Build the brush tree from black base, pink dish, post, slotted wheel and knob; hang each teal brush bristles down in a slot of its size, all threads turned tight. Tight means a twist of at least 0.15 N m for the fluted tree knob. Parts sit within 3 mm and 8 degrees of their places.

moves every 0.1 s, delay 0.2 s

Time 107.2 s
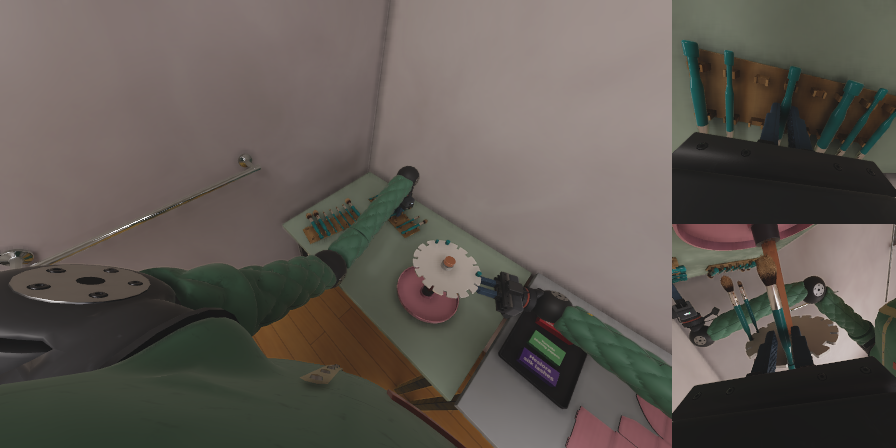C549 R601660332406500534466500406021e678610200 L571698436500600500451500587012e492653337

L498484499500500499497
L498473498500503499500e501493508
L497471493500515500500e494495510
R501499499 L494477488500529501500e486498510
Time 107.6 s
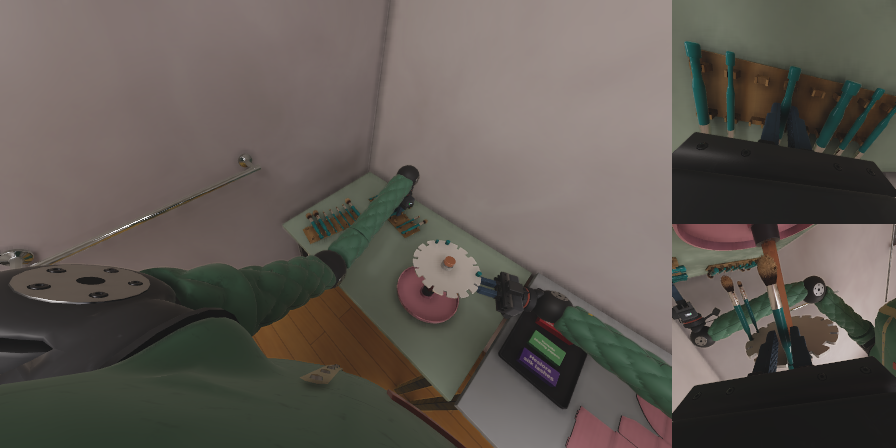C549 R601660332406500534466500406019e678610200 L571694436500600500451500587011e491653337

R511499495 L492485485500535500500e483501508
R525498493500501499500 L492487484500537500500e481501508
R540498508498503495500 L492489483500536501500e481500509
R549499527496505491500 L492489482500537501500e480499510
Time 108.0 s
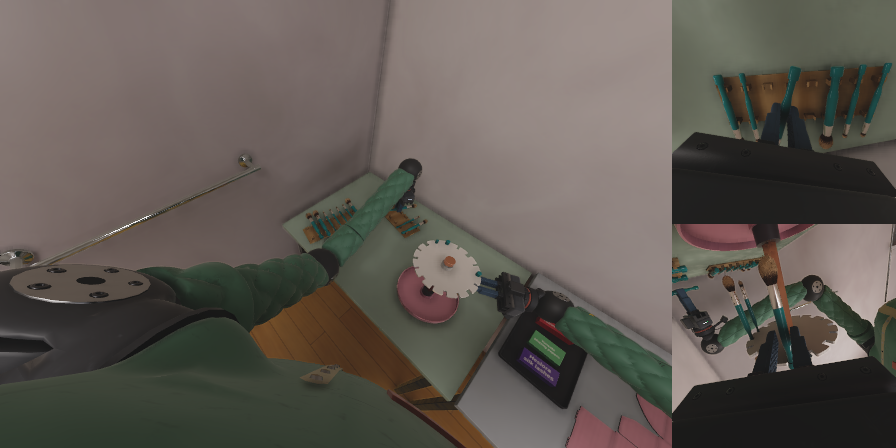C549 R607661331406501535465500406019e679608198 L568685430500600501497499600011e482655339

R547499546495506488500 L492489482499537501500e480498510
R534500557494506486506 L491489482499536501500e480498511
R518499565493507486500 L491488481500536501500e478497511
R502498568493507486500 L490488480501537501500
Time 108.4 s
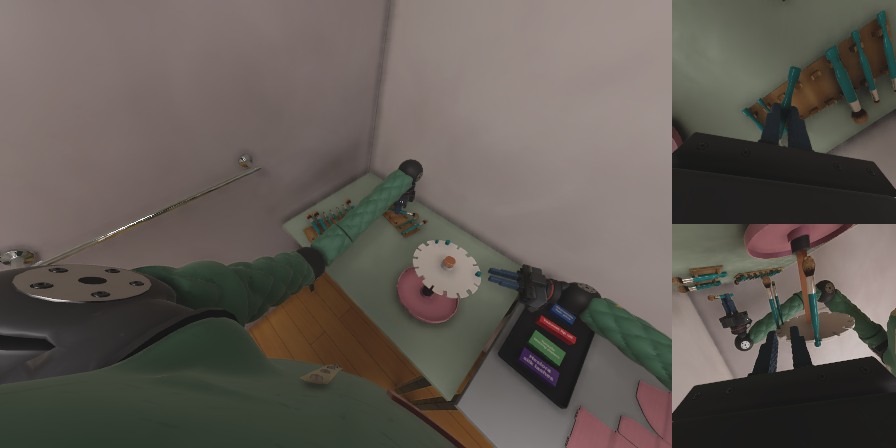C549 R624661345410515540459500409019e682605208 L566681423498600501544500590011e471655343

R485499566493507486500 L490487478502537502500
R472500562493508486500e497498560 L490487477502536502500
R461501555493508487500e496492560 L490487476503536502500
R452501550492507487500 L489486475505537501500
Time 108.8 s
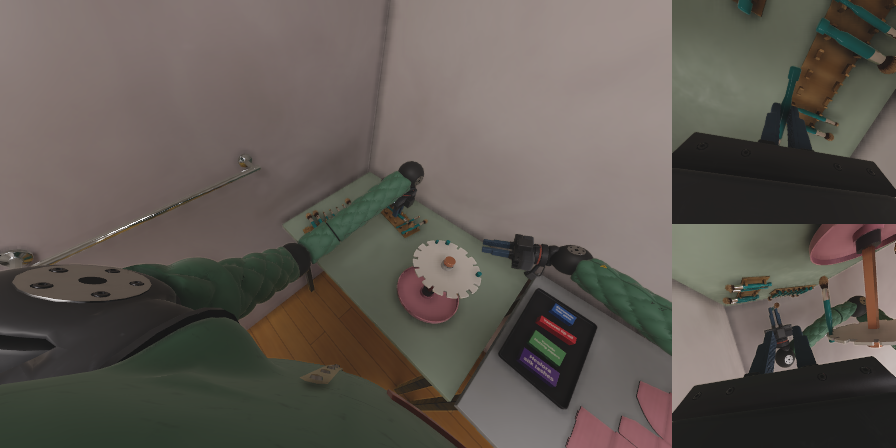C549 R623662373419536546451499413025e681605229 L563677414497600505584500554011e459655346

R447502542491507487500 L489487474507536501500
R442502539491508486500 L489487471508536500500
R441503536491508487500 L489486469510535499500e463493509
R442504533490507487500 L488486467512533497500e459492507
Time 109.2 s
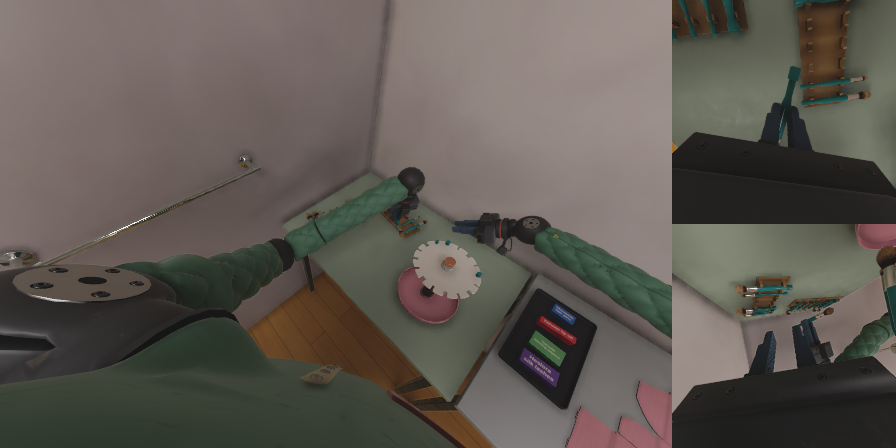C549 R604664393433556548442499419025e679596254 L559672403500599515600500503011e444653349

R442505532489507487500 L488486464515532495500
R442506531489508487500 L489487461517530492500
R444509530489509488500 L491488460520526487500
R443509531488509488500 L492488457522524483500
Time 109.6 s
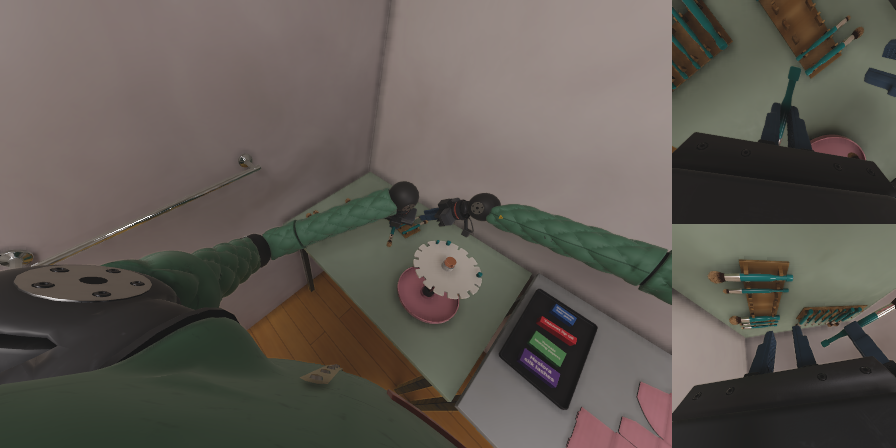C550 R576667409452576544433500426025e670584284 L554666386519592533587500451011e424650349

R443512530487509488500e440497572 L494489457524519479500
R444513529486508488500e433496570 L497490458524514476500
R445517529485508488500e425501566 L501492459524510474500
R449518528485509488500e422521553 L504493463523507474500
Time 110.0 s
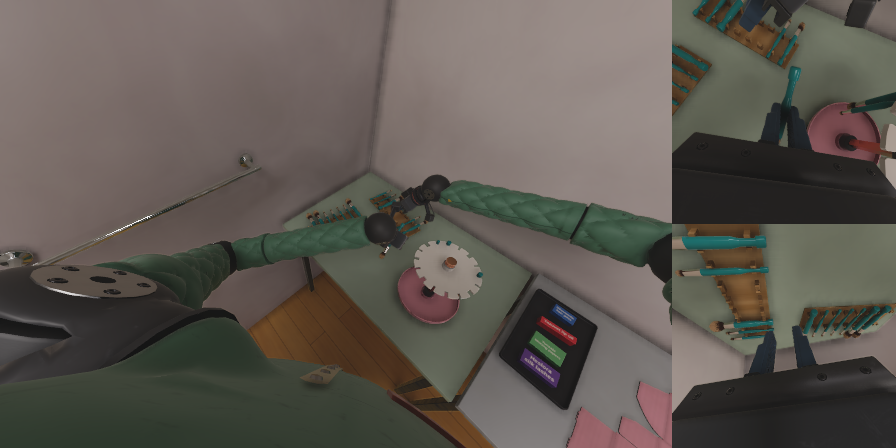C550 R556671420469588535425500434025e647581313 L553662371550571549571500429011e400653336

R455520523486509489500e422541539 L506494468521504475500
R461523519486508490500e422548528 L509495472519502476500
R467523517486508491500e420538525 L510496475517502478500
R474522512487507492500 L508498480514501482500
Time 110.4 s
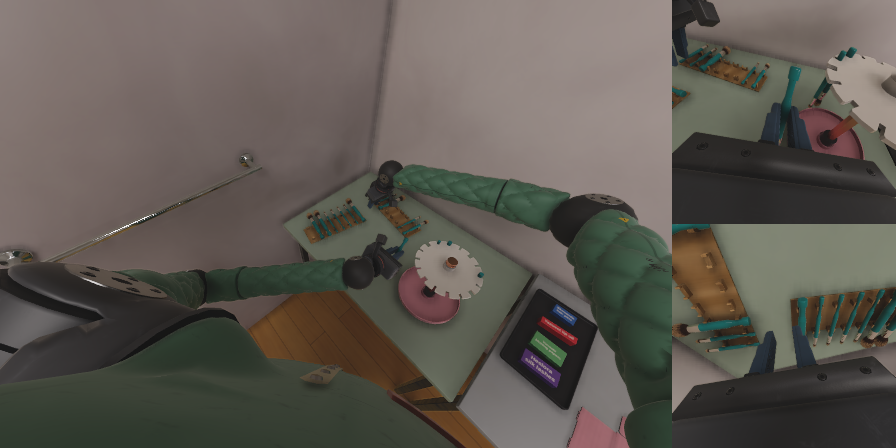C550 R534681433490598515416500445025e617592330 L556659355575525561563500423011e391663310

R482517508490506494500 L505499486510500486500
R490510504495504496500 L504501491506500492500
R498503500 L502500497
R502500499500500500500
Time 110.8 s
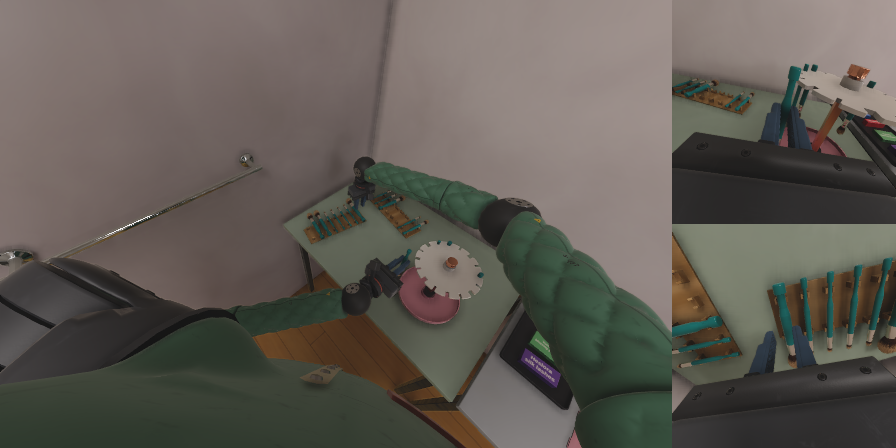C550 R525689437500600500412500453025e595598337 L558659348578501562562500422011e394672286

hold
hold
hold
hold
